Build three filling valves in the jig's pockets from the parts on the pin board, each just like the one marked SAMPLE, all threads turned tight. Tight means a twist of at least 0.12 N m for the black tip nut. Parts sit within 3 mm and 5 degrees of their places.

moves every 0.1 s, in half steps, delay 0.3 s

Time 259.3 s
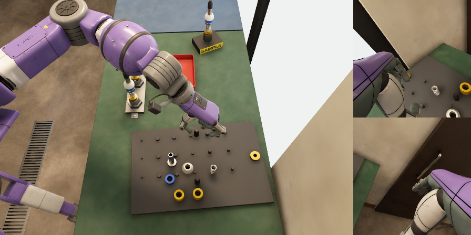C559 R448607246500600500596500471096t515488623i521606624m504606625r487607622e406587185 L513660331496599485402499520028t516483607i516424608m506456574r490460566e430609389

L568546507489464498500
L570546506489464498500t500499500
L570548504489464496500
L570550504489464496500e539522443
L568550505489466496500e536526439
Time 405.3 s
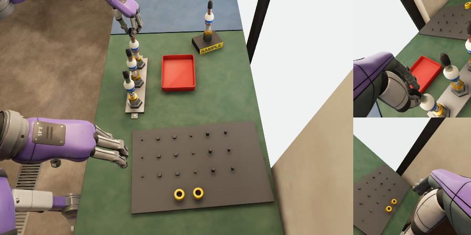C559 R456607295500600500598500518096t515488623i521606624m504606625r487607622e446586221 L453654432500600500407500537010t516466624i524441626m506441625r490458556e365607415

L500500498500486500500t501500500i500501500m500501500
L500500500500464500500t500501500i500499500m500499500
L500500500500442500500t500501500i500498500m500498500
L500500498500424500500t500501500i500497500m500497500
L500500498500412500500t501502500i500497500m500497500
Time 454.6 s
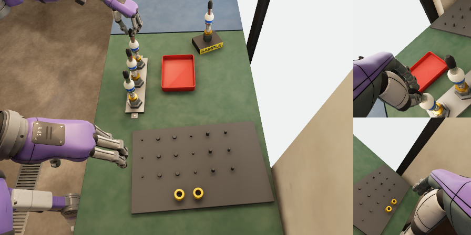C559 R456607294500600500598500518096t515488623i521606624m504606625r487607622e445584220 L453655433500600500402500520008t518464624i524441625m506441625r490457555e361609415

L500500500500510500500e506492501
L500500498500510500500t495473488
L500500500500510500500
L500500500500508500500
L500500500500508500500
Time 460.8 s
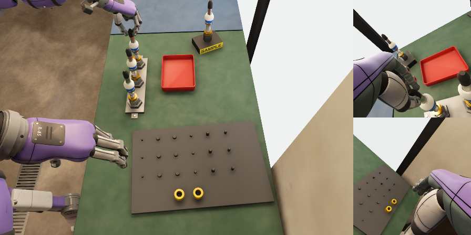C559 R456607294500600500598500518096t515488623i521606624m504606625r487607622e445584220 L453655432500600500403500475010t515466625i524441625m506441625r490460565e356609415

L500500500500518500500
L500498500500518500500r500499497
L500498500500520500500
L500500500500518500500
L500500500500516500500t500480492r500499498
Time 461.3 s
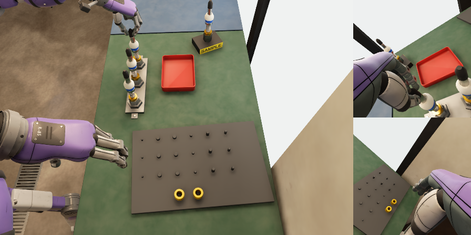C559 R456607295500600500598500518096t515488623i521606624m504606625r487607622e445584220 L453655432500600500401500487009t516465624i524441625m505441625r490460560e356609415

L500500500500516500500
L500500500500514500500
L500500500500514500500r500499499
L500500500500514502500
L500500500500514502500t498480493
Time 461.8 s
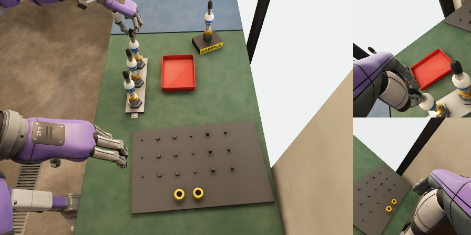C559 R456607294500600500598500518096t515488623i521606624m504606625r487607622e445584220 L453655432501600500400501503008t517464624i524441625m505441625r490458557e358609415

L500500500500512500500
L500500500500512500500t498478491i498511496m500511495
L500500500500512500500t498475489i498512496m500513494
L500500500500512500500t498472487i497514495m500514493
L500500500500510500500
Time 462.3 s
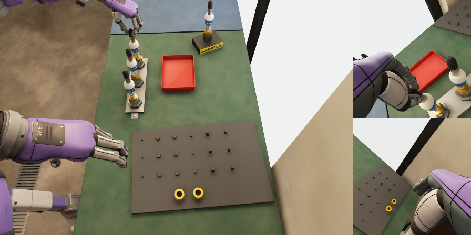C559 R456607294500600500598500518096t515488623i521606624m504606625r487607622e445584220 L453655432500600500401500516008t518464624i524441625m505441625r490457556e360609415

L500500500500508502500
L500500500498508502500t497473488
L500500500500510500500
L500500500500508500500
L500500500500506500500
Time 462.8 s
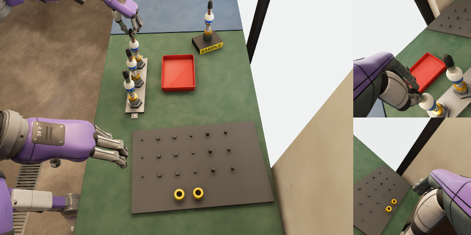C559 R456607294500600500598500518096t515488623i521606624m504606625r487607622e445584220 L453655432500600500403500524007t518463624i523441625m504442625r490457556e361609415

L500500500500506502500t495474487
hold
hold
hold
Lt496486495i499507497m501507497
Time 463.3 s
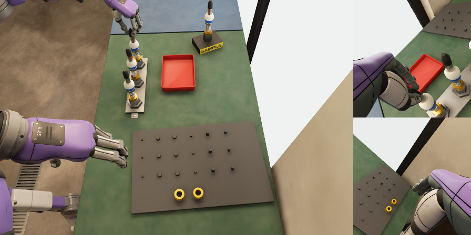C559 R456607294500600500598500518096t515488623i521606624m504606625r487607622e445584220 L453655432500600500405500530007t518463624i523441625m504442625r490457556e363609415

Lt500500501i500501500m500501500
Lt500501500i500499500m500499500
Lt500501499i500498500m500498500
Lt499501499i500498500m500497500
Lt499502500i500497500m500497500
Lt498507500i500494500m500493500r500502504
Lt497506500i500496500m501494500r500501505
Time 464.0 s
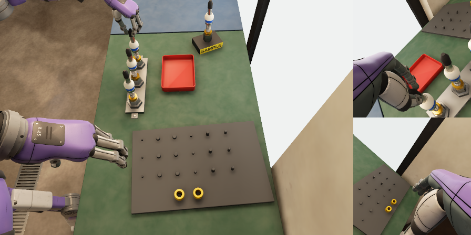C559 R456607294500600500598500518096t515488623i521606624m504606625r487607622e445584220 L453655432500600500405500531011t519466624i523439625m504441625r490457556e363609415

Li500498500m502497500r500501505
Lr500501505
Lr500501505
Lr500501504
hold
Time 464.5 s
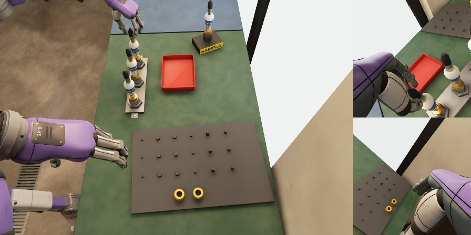C559 R456607294500600500598500518096t515488623i521606624m504606625r487607622e445584220 L453655432500600500405500531024t516472624i523434625m505434625r490458561e363609415

Lt499500500
hold
L500500500500496500500
L500500500500492498500
L500500500500476498500
L500500498500454500500
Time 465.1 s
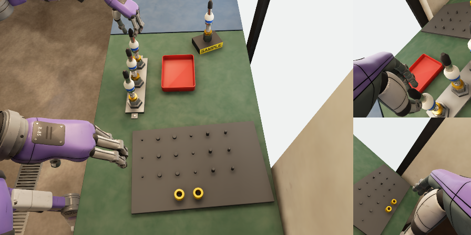C559 R456607294500600500598500518096t515488623i521606624m504606625r487607622e445584220 L453655432500600500405500531024t515473624i523434625m506434625r490460566e363609415

L500500498500436502500
L502500498500428500500
L502500500500442498500
L502498500500468498500
hold
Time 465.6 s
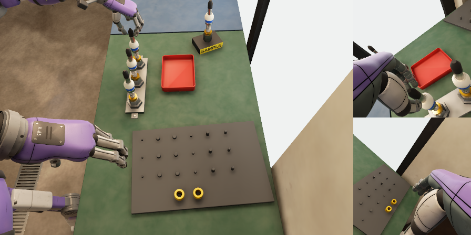C559 R456607294500600500598500518096t515488623i521606624m504606625r487607622e445584220 L453655432499600500400499494024t515473624i523434625m506434625r490460566e358609415

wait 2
Lt500496500i500504500m500505500
hold
Li500504500m500505500
Lt500497500i500504500m500505500
Lt500497500i500504500m500505500
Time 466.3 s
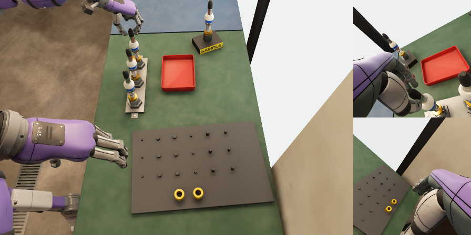C559 R456607294500600500598500518096t515488623i521606624m504606625r487607622e445584220 L453655432500600500403500474022t515472624i523435625m506435625r490460566e356609415

Lt500497500i500505500m500500499
Lt500501500i500505500m500499499
Lt500496499i500502499m500504498
Lt501485495i499506497m500510496r500500498
Lt502478492i498509496m500512496r500500497
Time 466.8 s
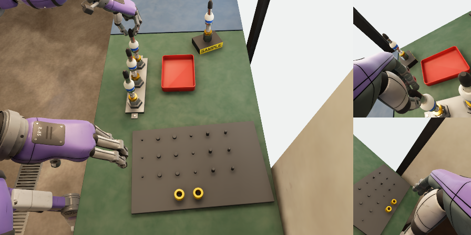C559 R456607294500600500598500518096t515488623i521606624m504606625r487607622e445584220 L453655432500600500403500474013t515468624i523441626m506440626r490460566e356609415

L498500500500504500500
L498500500500512500500t502480493r500500497
L500500502500518500500r500500497
L500500500500520500500
L500500500500518500500r500500497
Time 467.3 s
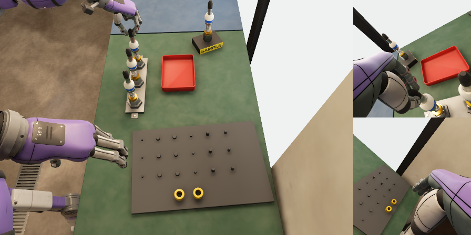C559 R456607294500600500598500518096t515488623i521606624m504606625r487607622e445584220 L453655432500600500403500475010t515466624i523442625m507441625r490460563e356609415

L500500500500518500500
L500500500500518500500
L500500500500518500500t499481493r500499498
L500500500498518500500
L500500498498516500500
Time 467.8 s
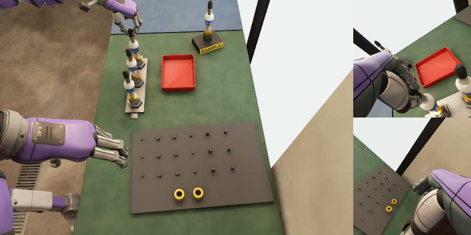C559 R456607294500600500598500518096t515488623i521606624m504606625r487607622e445584220 L453655432500600500400500491009t517466624i523442625m507442625r490460559e357609415

L500500498500514500500t497478492i498511496m499510495r500499499
L498500500500514500500t497475490i498513495m499511494r500499499
L498500500500514500500t497473488i498514494m499512493r500499499
L500500500500514502500r500499499
L500500500500512502500
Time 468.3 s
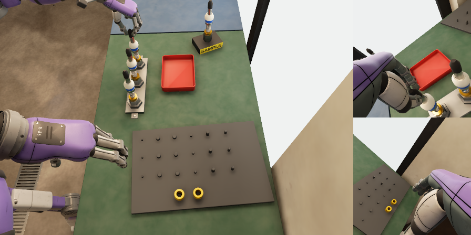C559 R456607295500600500598500518096t515488623i521606624m504606625r487607622e445584220 L453655432500600500400500506009t519466624i523441625m506443625r490458557e358609415

L500500500500512500500t496475489
L500500498500512500500
L500500498500512500500
L500500500498510500500t494475489
L498500500498510500500
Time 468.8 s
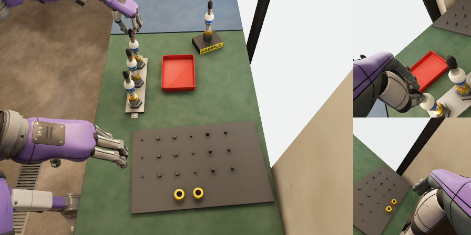C559 R456607294500600500598500518096t515488623i521606624m504606625r487607622e445584220 L453655433500600500402500517007t519465624i524442625m506443625r490457556e360609415

L498500498500510502500
L500500498500508502500
L500500500500508500500
Lt492475489
L500500498500506500500
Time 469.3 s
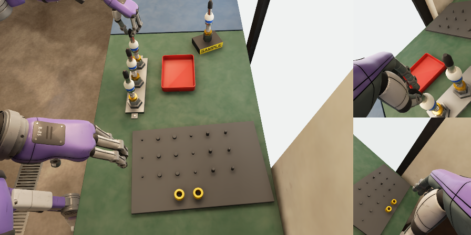C559 R456607295500600500598500518096t515488623i521606624m504606625r487607622e445584220 L453655432500600500404500526007t520465623i524442625m505443625r490457556e362609415

hold
L500500500498502502500
Lt491476489m500513494
hold
hold
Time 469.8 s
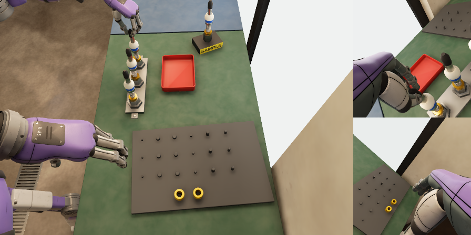C559 R456607295500600500598500518096t515488623i521606624m504606625r487607622e445584220 L453655432501600500405500531007t519465623i524442625m505443625r490457556e363609415

Lt494487496i498507498m500506497
Lt500499500i500500501m500500499
Lt500501500i500499500m500499500
Lt500501500i500499500m500498500
Lt499502499i500498499m500497500
Lt499502499i500498499m500497500
Lt498506500i500495499m501493500r500502504
